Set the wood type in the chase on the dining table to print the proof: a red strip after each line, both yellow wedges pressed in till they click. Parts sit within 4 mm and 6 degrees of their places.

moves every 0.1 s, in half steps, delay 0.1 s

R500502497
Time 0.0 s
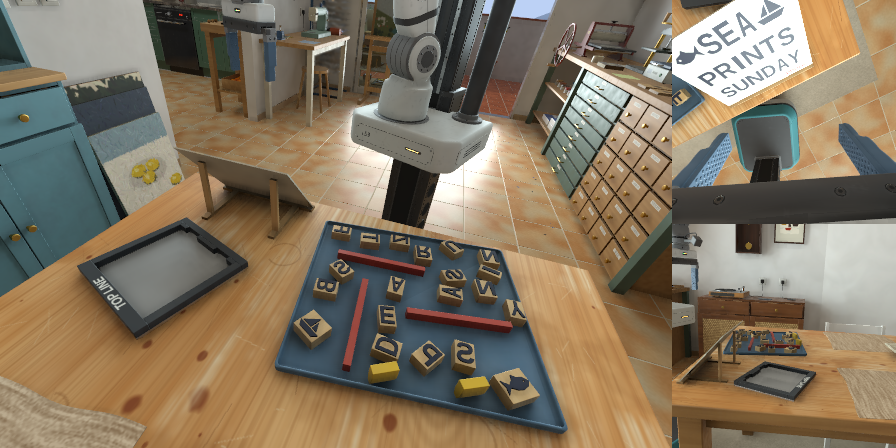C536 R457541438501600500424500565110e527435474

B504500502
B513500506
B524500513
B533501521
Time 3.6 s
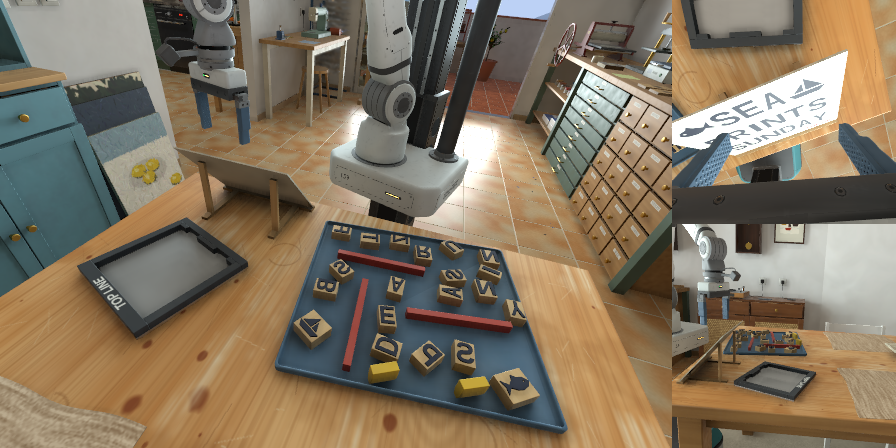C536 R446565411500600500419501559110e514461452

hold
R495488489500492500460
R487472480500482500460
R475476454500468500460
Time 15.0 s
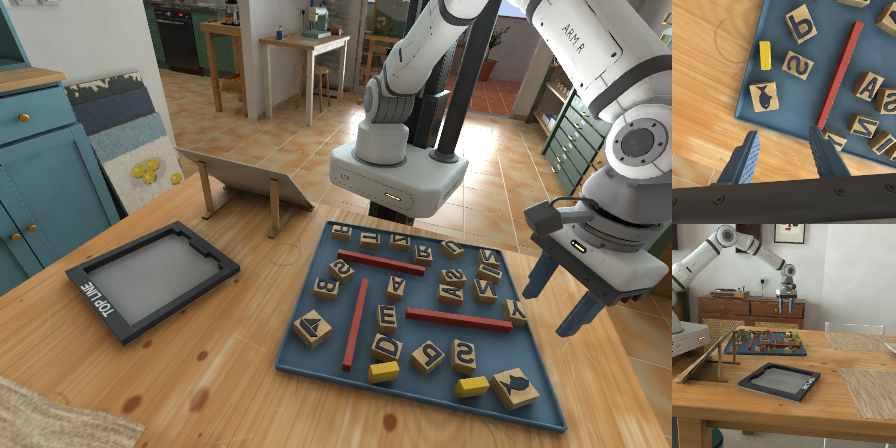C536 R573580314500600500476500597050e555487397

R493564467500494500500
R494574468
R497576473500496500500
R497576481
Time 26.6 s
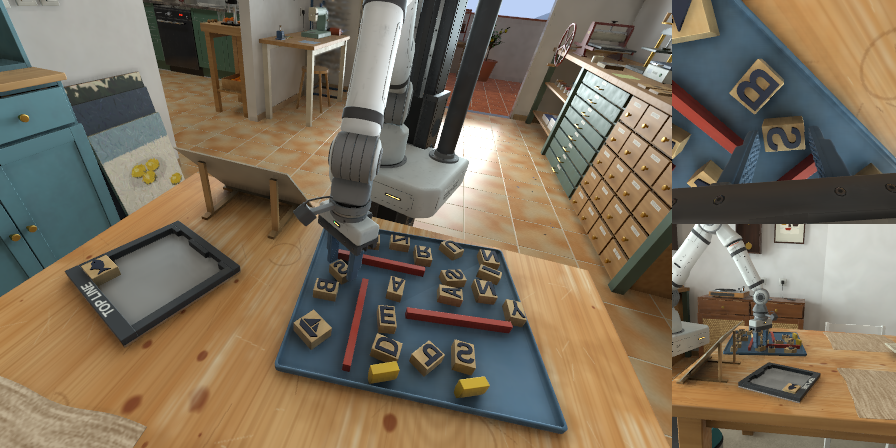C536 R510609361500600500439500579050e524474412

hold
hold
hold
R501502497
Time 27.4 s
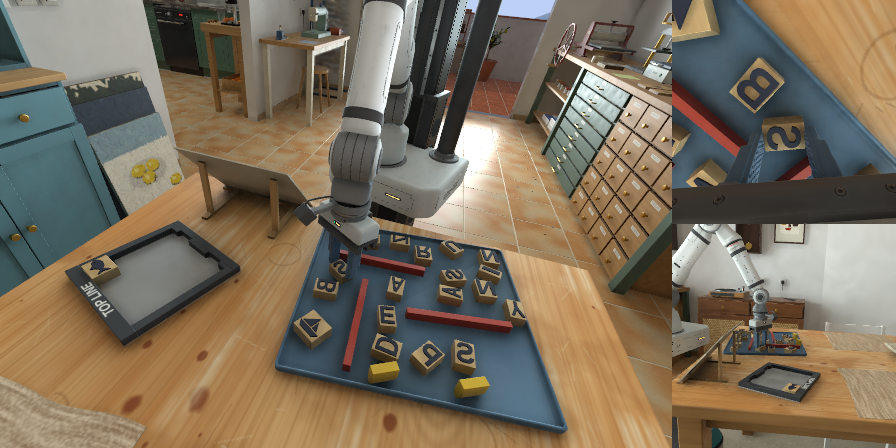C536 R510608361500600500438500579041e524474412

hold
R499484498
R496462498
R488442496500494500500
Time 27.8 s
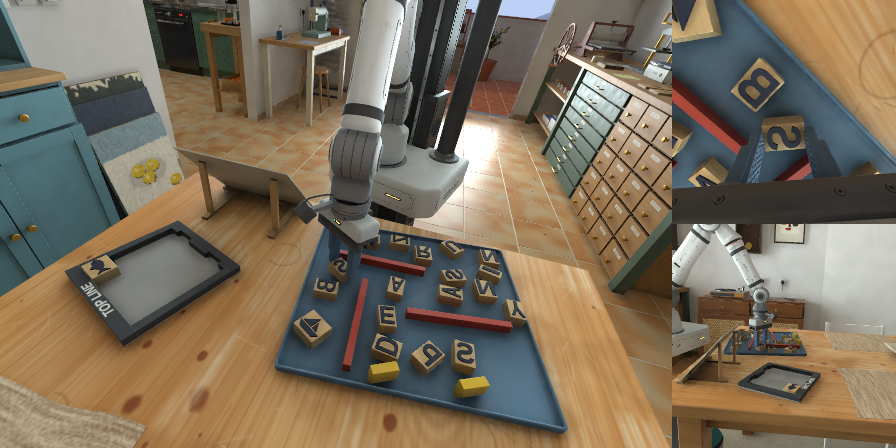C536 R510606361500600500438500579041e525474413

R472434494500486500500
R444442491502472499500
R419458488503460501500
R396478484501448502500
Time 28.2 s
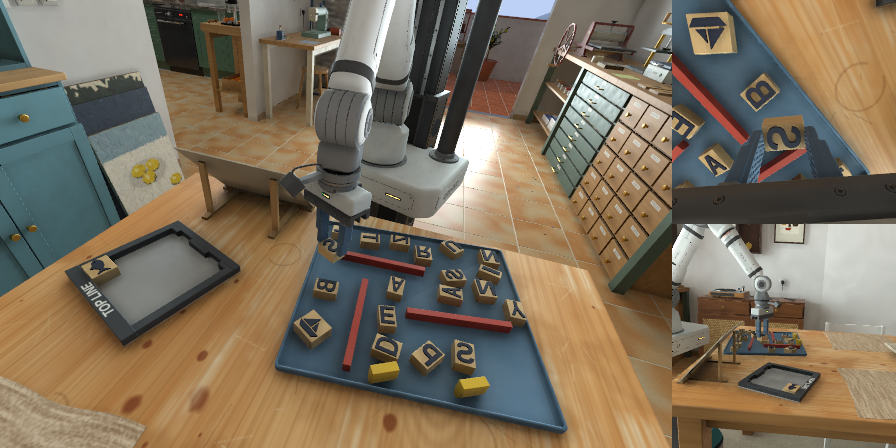C536 R500592360501600500425500566041e522469421

R383490481501442502500
R378498481500438500500
R377502482499436503500
R378504481499436503500
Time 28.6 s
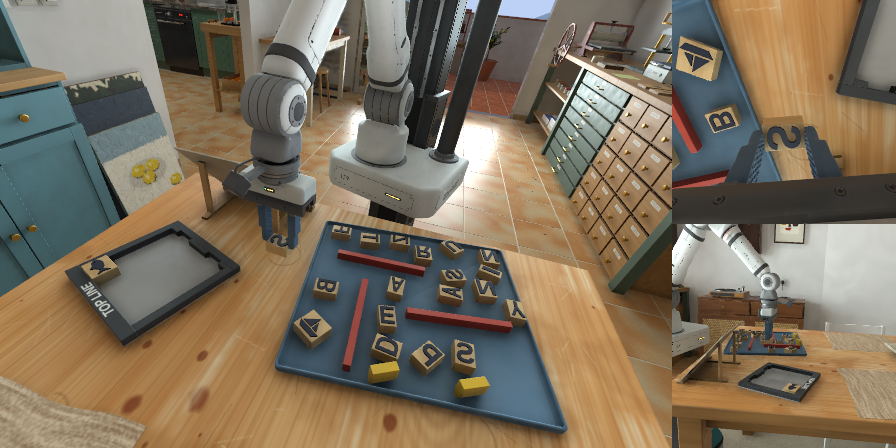C536 R478590357501600500406501534041e514472419

R378504481499436503500
R377504480501438502500
R375504481501438502500
R378504481500436500500
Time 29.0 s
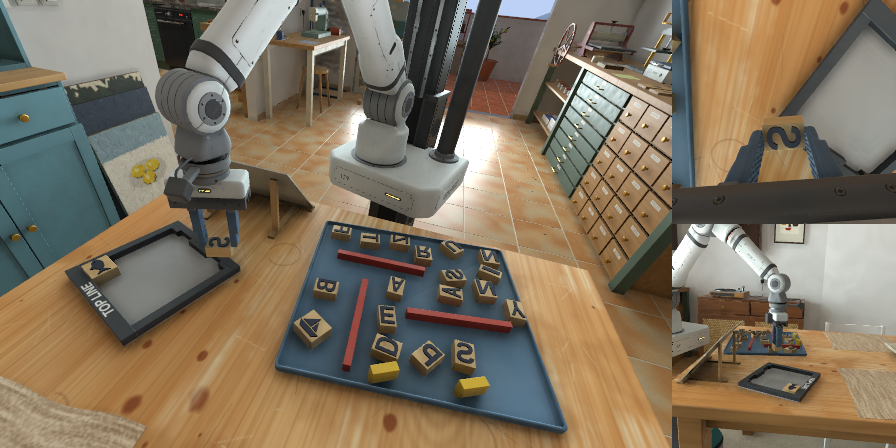C536 R450590353501600500401501484041e498482414

R378506481498436501500
R378510481499438503500
R379516483499438503500
R389530484500442500500
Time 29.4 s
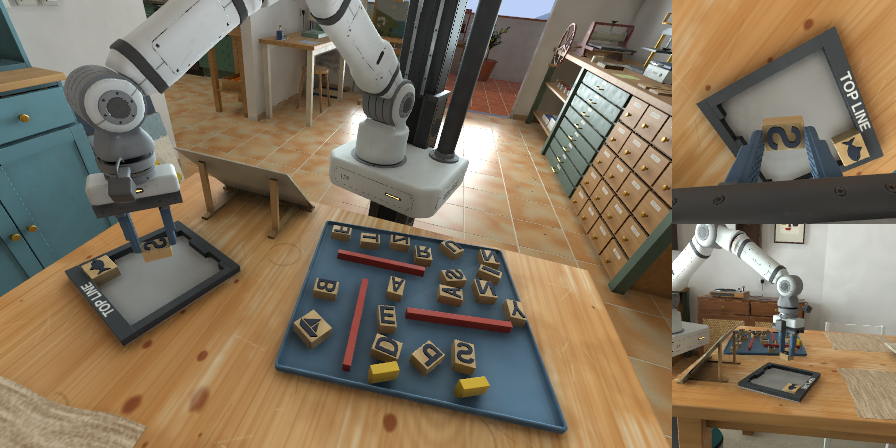C536 R428591351501600500415501447041e487492411

R406542484500450500500
R434548486499466503500
R459542491499478503500
R481526496
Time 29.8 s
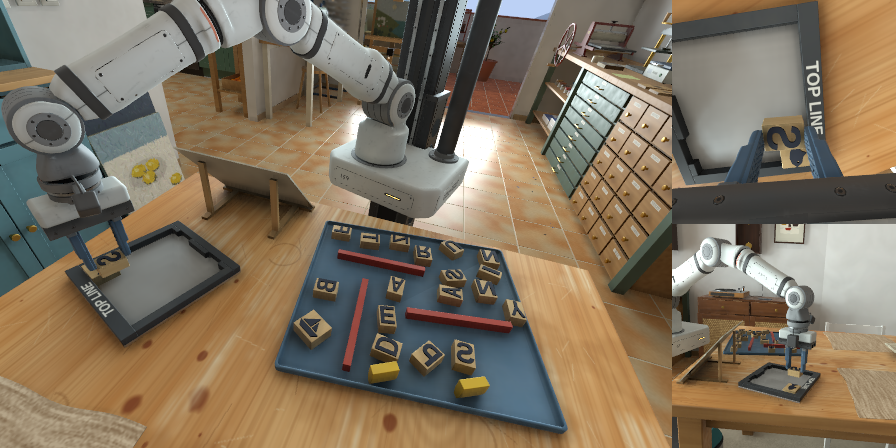C536 R409600348500600500437500423041e474511407

hold
hold
hold
hold
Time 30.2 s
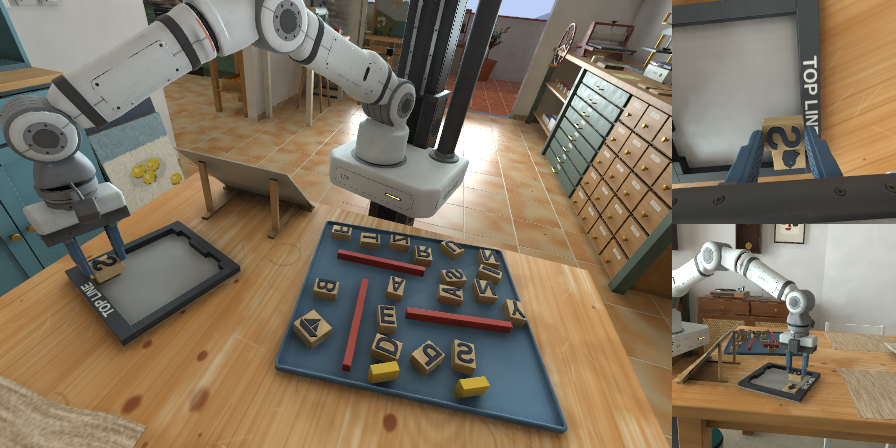C536 R409601348500600500438500422041e473512407

R501518497
R501532497
R501540497
R499532498
R496522498
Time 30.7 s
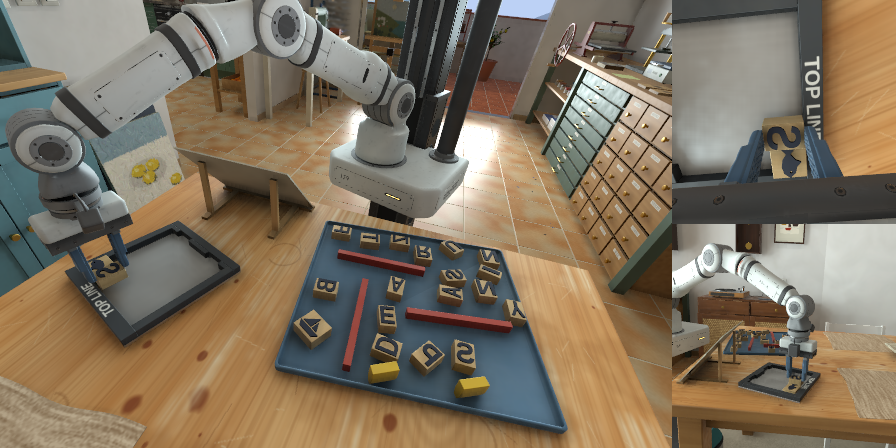C536 R409606348500600500438500422041e472514406

R492514498
R493508497
hold
hold
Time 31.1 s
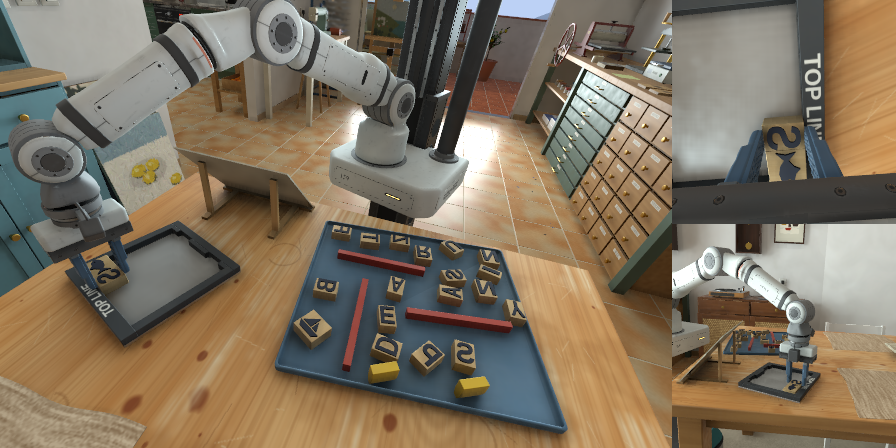C536 R408608348501600500438500422041e471516405

hold
R501504497500500500510
R501504497500500500503
R501502497
R502492499
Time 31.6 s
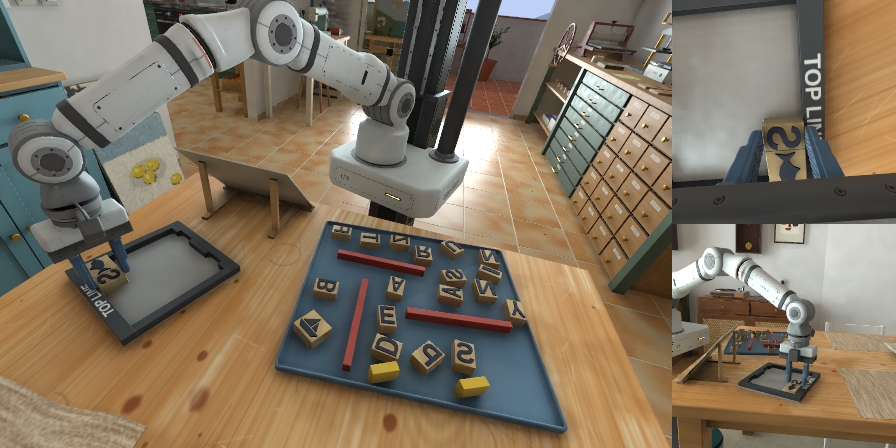C536 R408608348501600500438501422047e471516405

R502484499
R500482500
R501486497500500500506
R511486498500498500500
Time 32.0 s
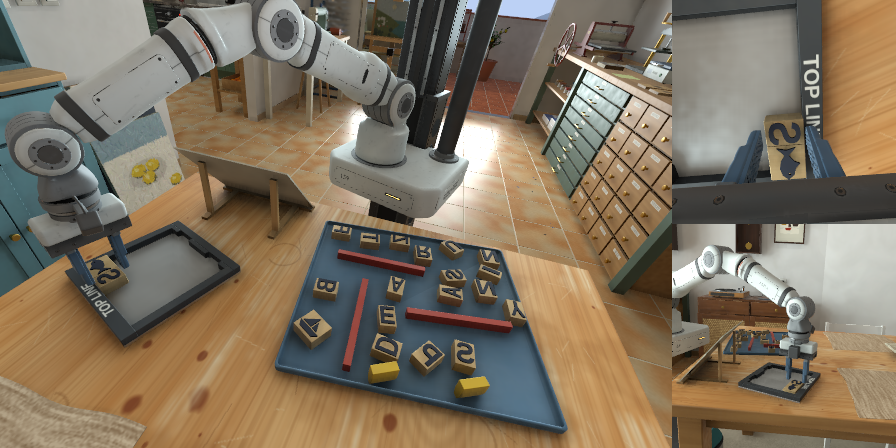C536 R408605348501600500438500422044e472515406

R527482494500496500500
R552484492500492500500
R577490490500488500500
R598494489501486502500
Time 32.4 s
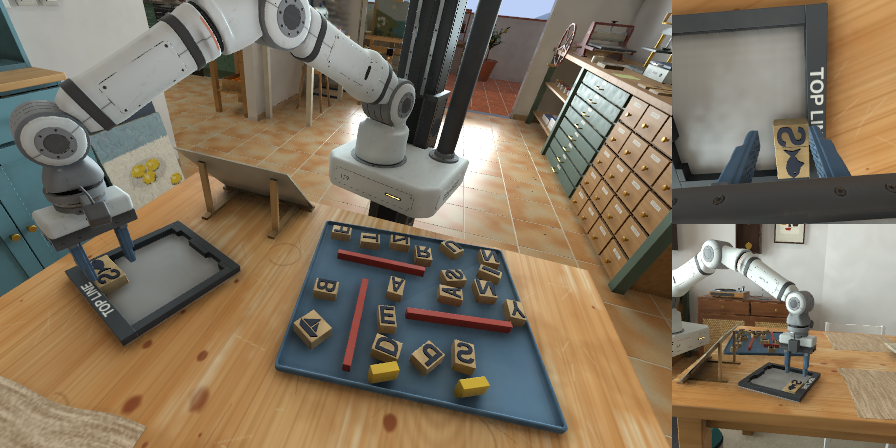C536 R415601347501600500441500419050e478506406

R612498485500484500500
R616502484500484500500
R617502486502484499500
R617502486502482499500
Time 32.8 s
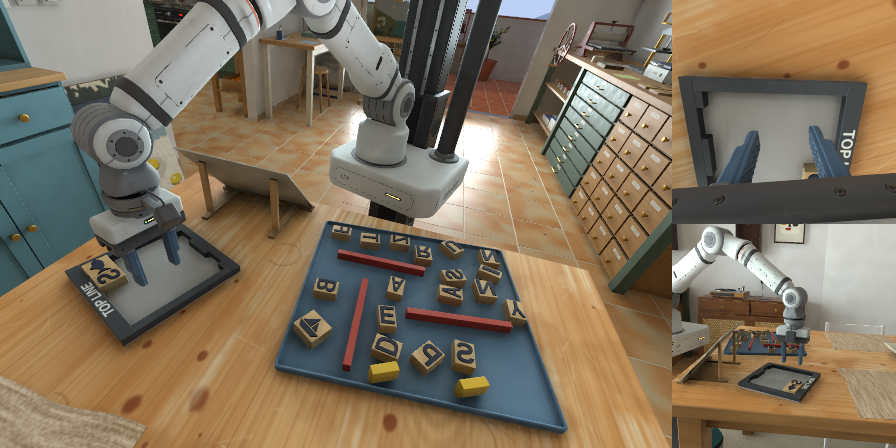C536 R435601345500600499449499414050e487496406

R617502486500482500500
R617504486500484500500
R617504486502484499500
R616504484501482497500
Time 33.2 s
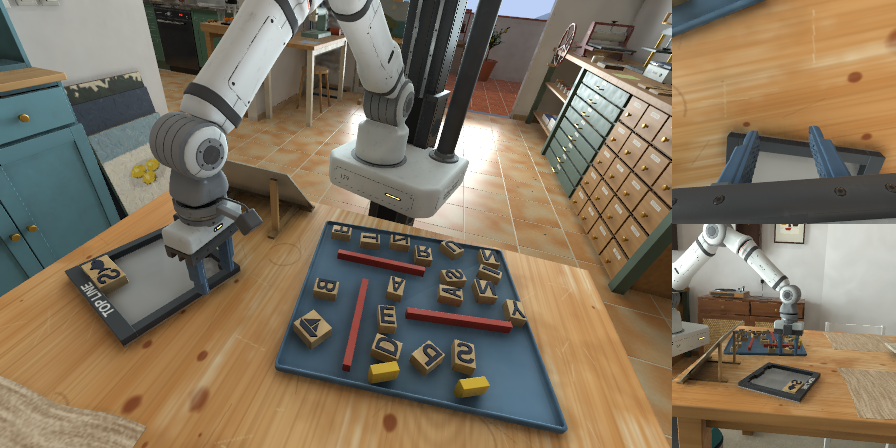C536 R460600342499600500460500408050e500488405

R616502484499482498500
R617502486500484500500
R617502486500484500500
R617504486502482499500
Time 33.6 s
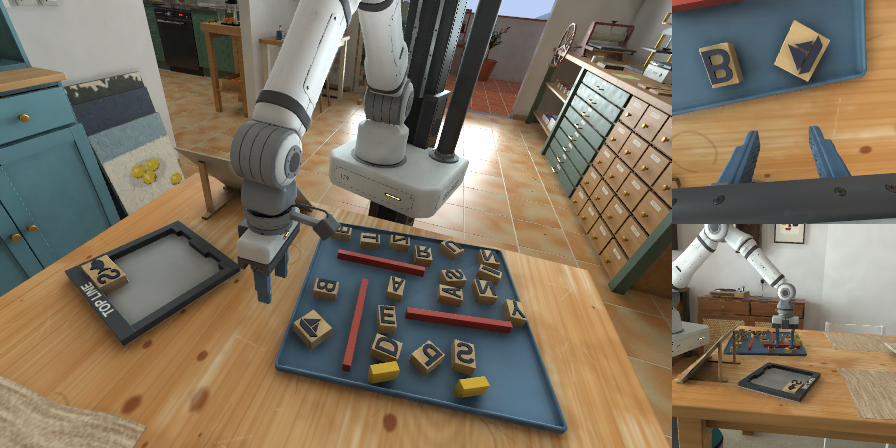C536 R487600339499600500473500404050e516482404

R616504487501482497500
R617506486501484497500
R614506485500484500500
R606510486500484500500
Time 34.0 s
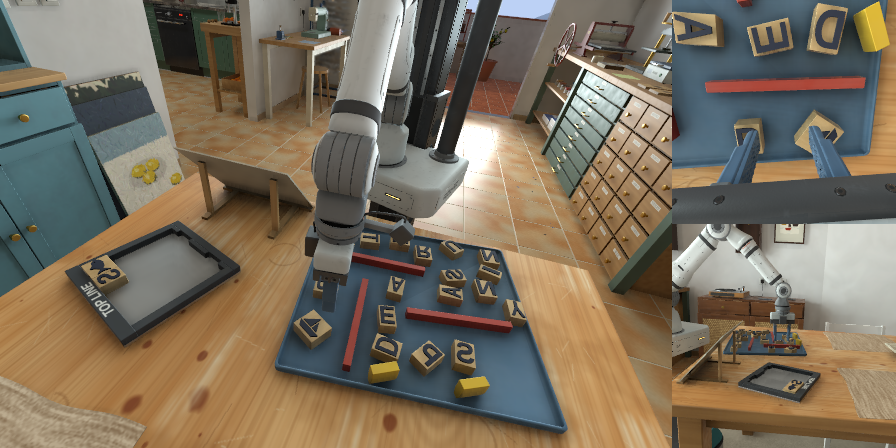C536 R508600337500600500484500401050e524481403

R591514489500486500500
R564516492501492497500
R539514494501494497500
R517510496
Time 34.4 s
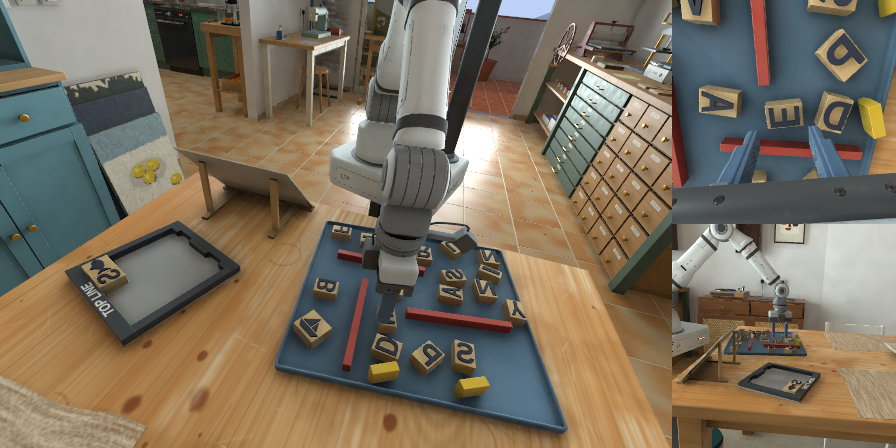C536 R527602335500600500493500400050e533481402

R505506497500500500500
hold
hold
R499516498
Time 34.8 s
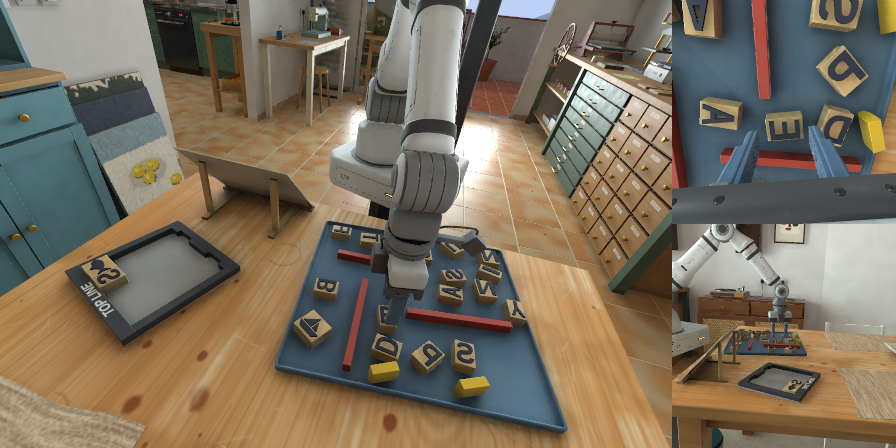C536 R529603334500600500494500400050e534481401

R499526498
R499530498
R499524498
R499516498
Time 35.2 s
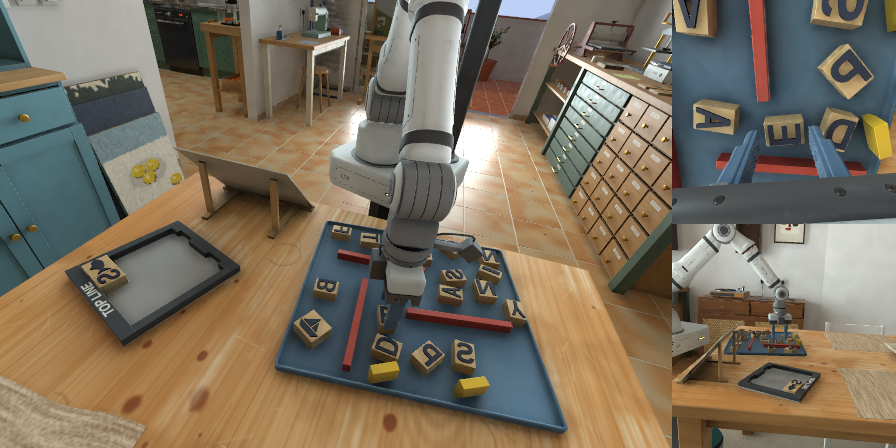C536 R529607334500600500494500400050e534483399

R501510497
hold
hold
R499504498500500500483
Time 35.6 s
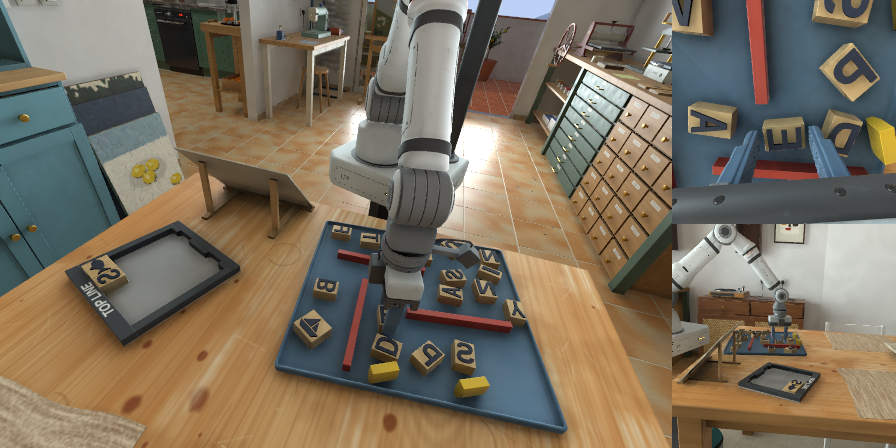C536 R529608334500600500494500400050e534484398

hold
hold
hold
hold
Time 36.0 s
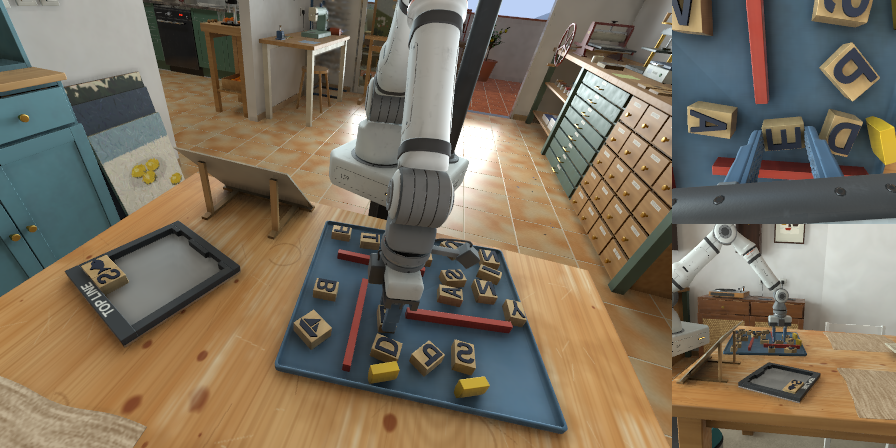C536 R529608334500600500494500400041e534484398

hold
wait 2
R501484497
R499464498
R490456499500502500500
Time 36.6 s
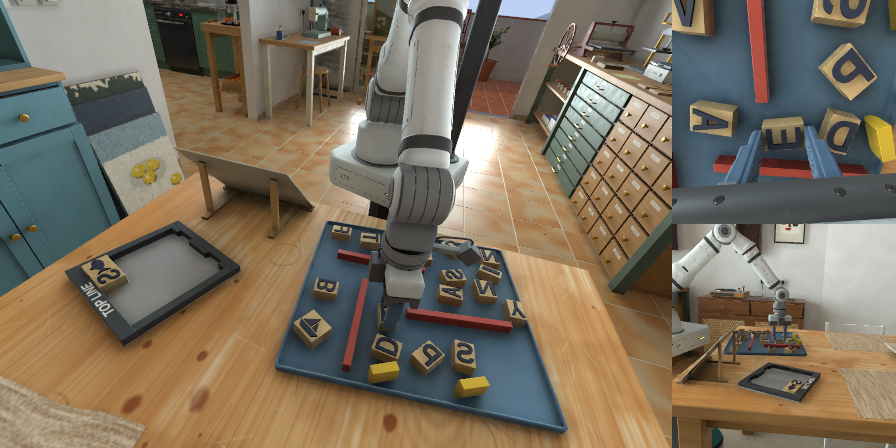C536 R529605334500600500494500400041e534482400

R474462500500504500500
R449472502500508500500
R426480503500512500500
R408488505500514500500
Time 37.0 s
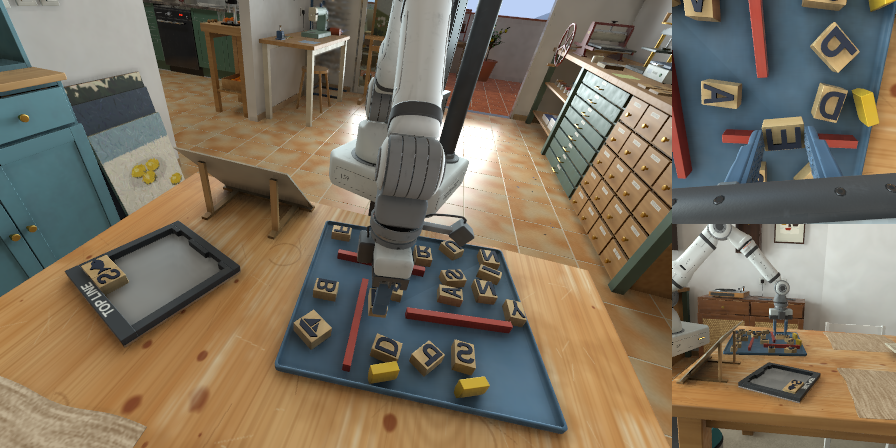C536 R522598335500600500490500401041e532480403

R395496504501516502500
R389500505501516502500
R387504506500516500500
R388504508500516500500
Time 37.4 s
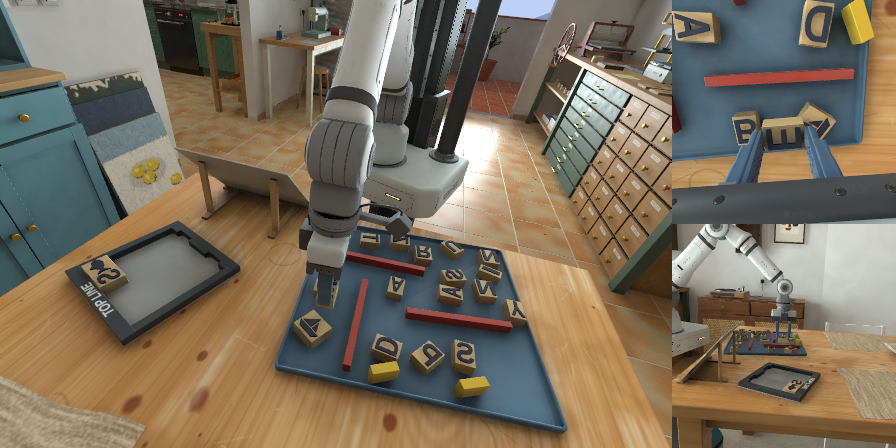C536 R500597336500600500479500402041e522480405

R390504507501518502500
R389502505501518502500
R390504507500516500500
R390504507500516500500
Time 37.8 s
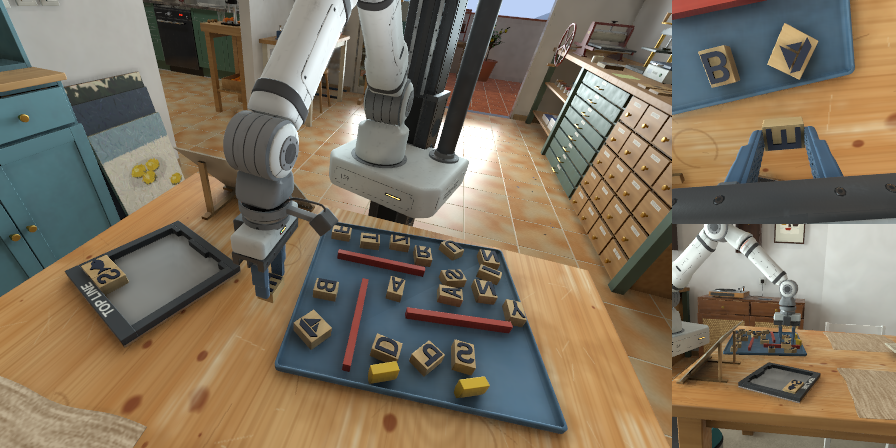C536 R477597338500600500467500406041e511483405

R390504507501516502500
R389504505501518502500
R390504507500518500500
R390504507500516500500
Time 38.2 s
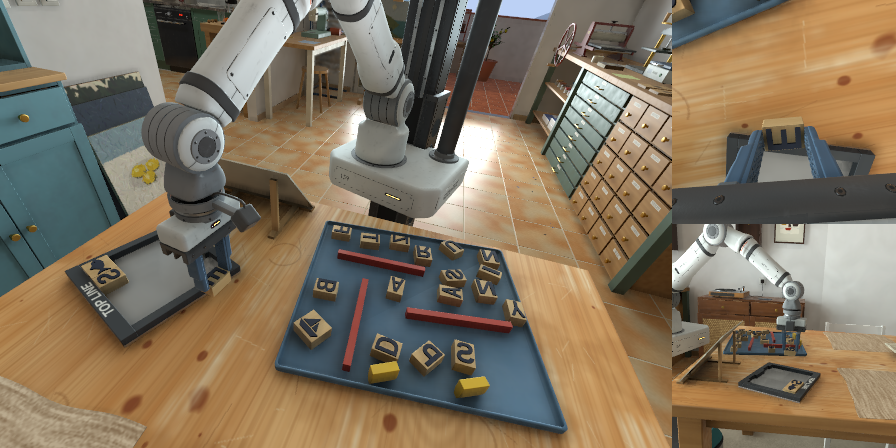C536 R454597340500600500456500410041e499489405

R389504505500516500500
R389506505501516502500
R392510506499516503500
R402514507499516503500
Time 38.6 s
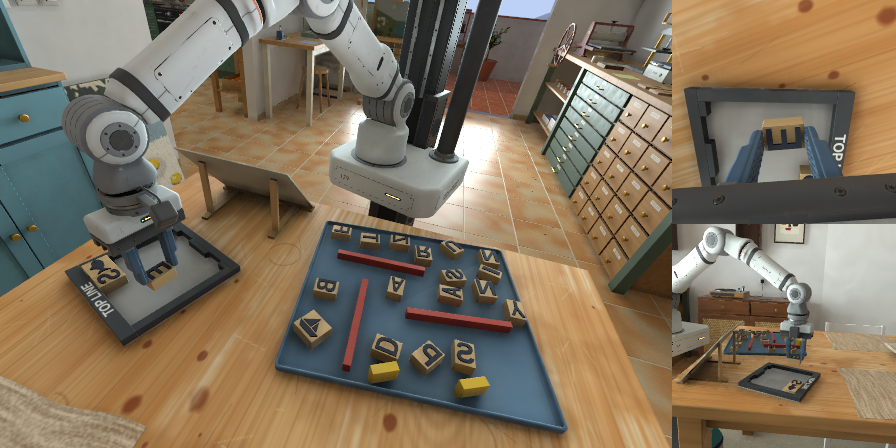C536 R431597342501600500446501416041e487498405

R415520505500514500500
R439522501500510500500
R462520501
R483510499
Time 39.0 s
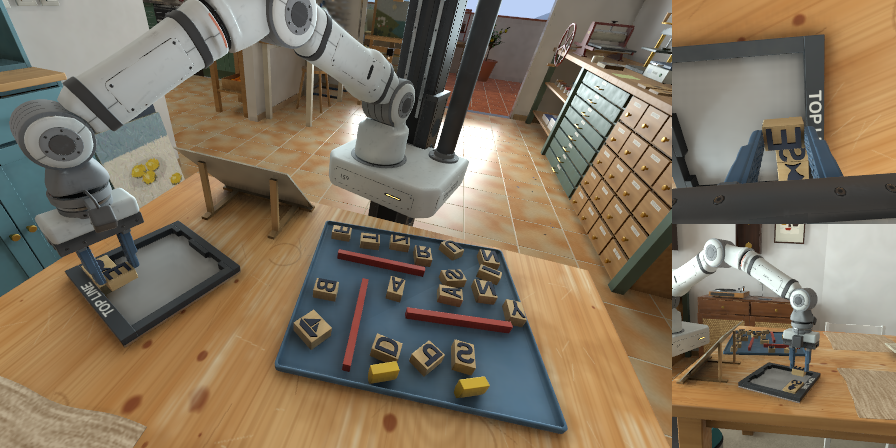C536 R416600343501600500438500421041e477509404

R494506499
hold
R502504499500502500500
hold
R501502497500500500500
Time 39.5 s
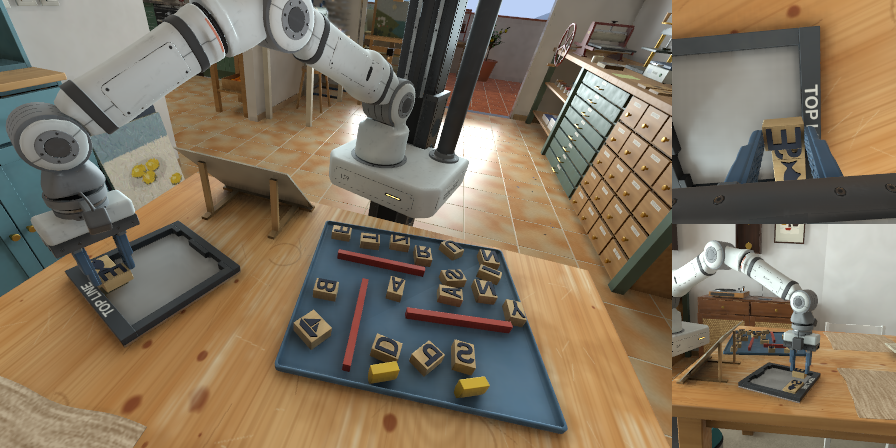C536 R415601343500600500438500422041e476511404

R501504497
R501516497
R500530500
R499536498
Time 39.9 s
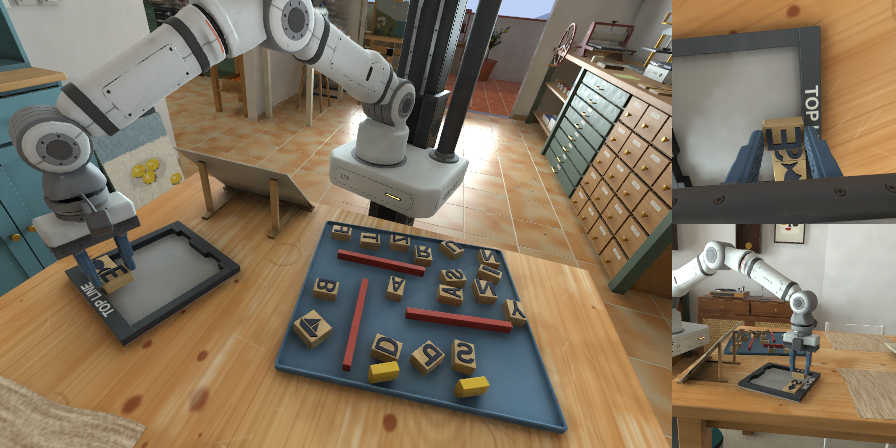C536 R415603343500600500438500422041e476511404

R497534499
R493524497
R492514498
R493506497
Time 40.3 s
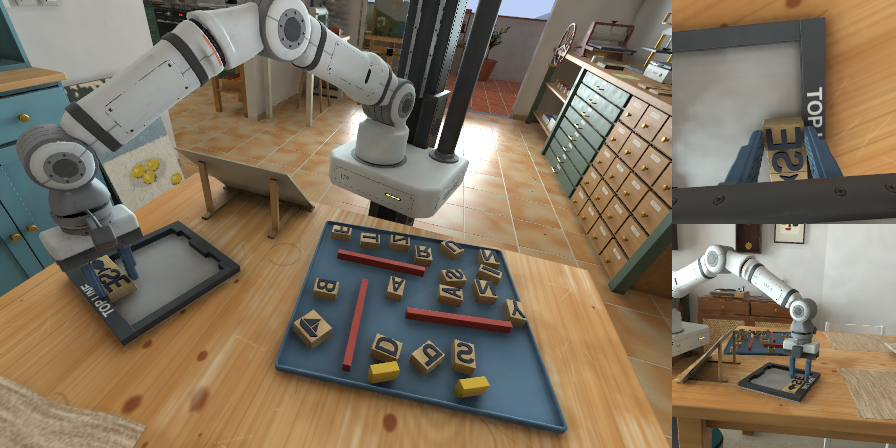C536 R413608343500600500438500422041e475515403

hold
hold
R499504498
R501504497501500502510
R502502499501500502503
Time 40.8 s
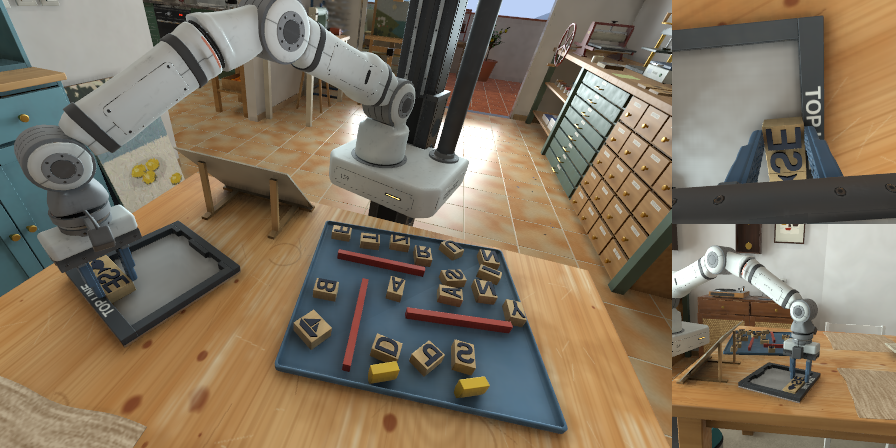C536 R413608343501600500438500422041e474515403

R502502499500500500500
R501492497
R499484498
R501482497
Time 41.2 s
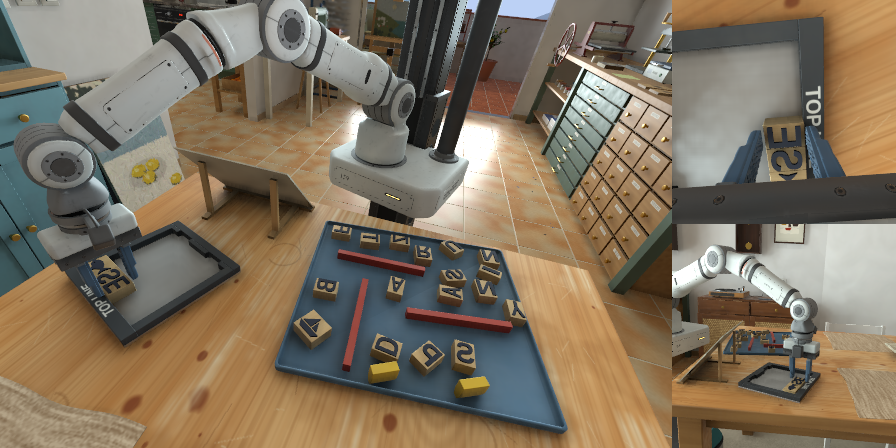C536 R414607343500600500438500422044e475514403

R502488499500500500506
R512488500
R526484500500498500500
R553482501500496500500
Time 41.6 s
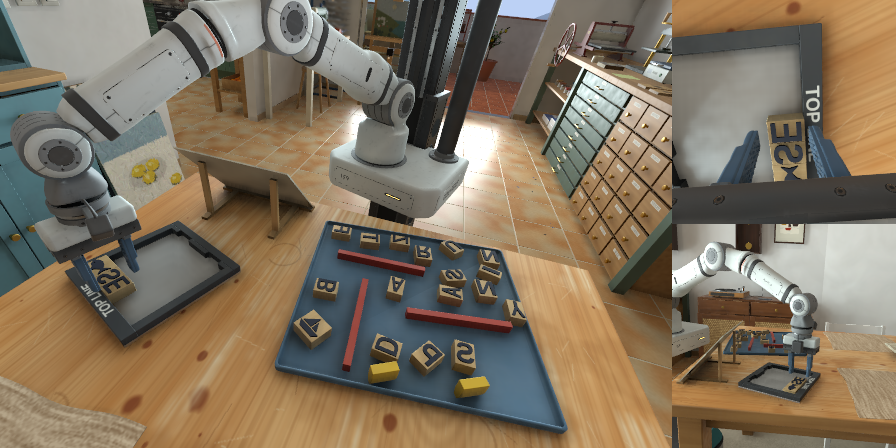C536 R415603343500600500438500422050e476512404

R578488502500494500500
R600494507500492500500
R611498506500490500500
R617500508502490499500
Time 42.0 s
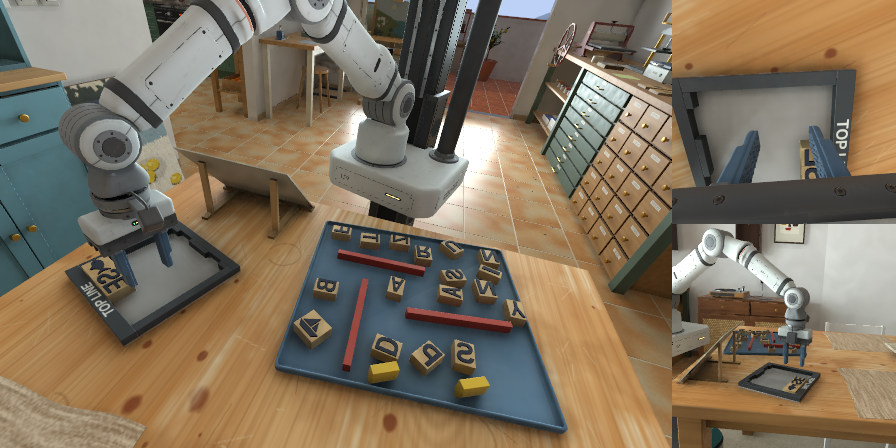C536 R432600345500600499442499419050e484500405

R619502506502490499500
R619504506502490499500
R617504508500492500500
R617504508500492500500
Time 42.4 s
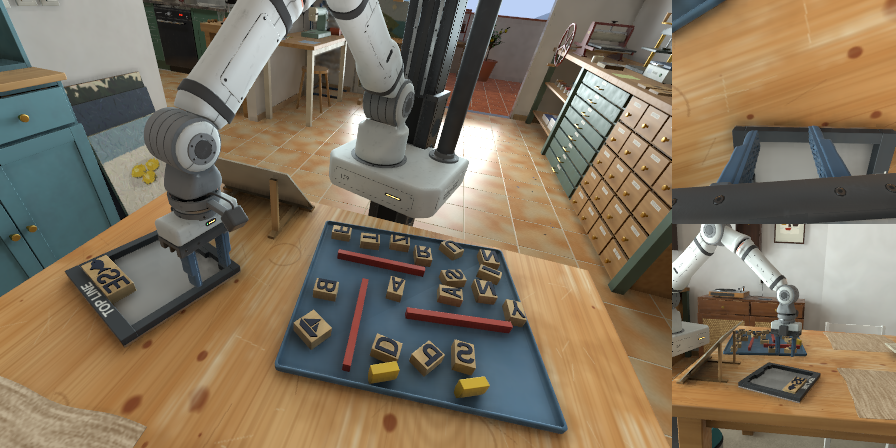C536 R460600346500600500448500414050e500486408

R617502508502490499500
R619502506502490499500
R618504505501490497500
R617504508499490498500
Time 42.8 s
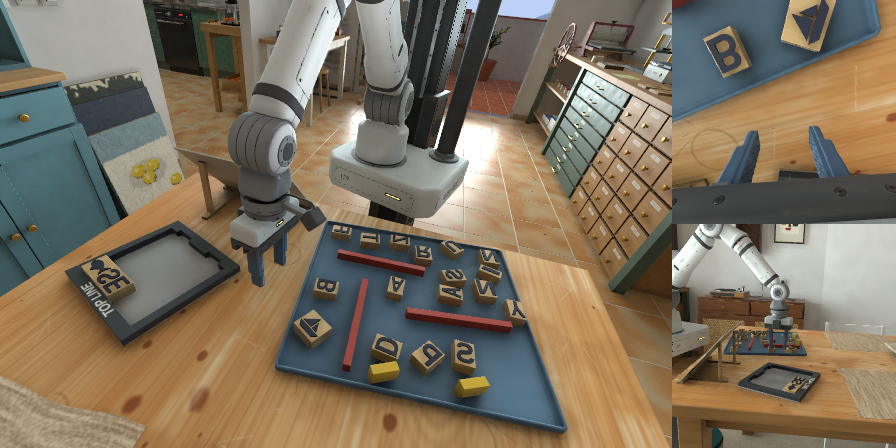C536 R481600348499600500454500411050e510480409

R617504508500490500500
R617502508502492499500
R618504505502492499500
R616506506501490497500
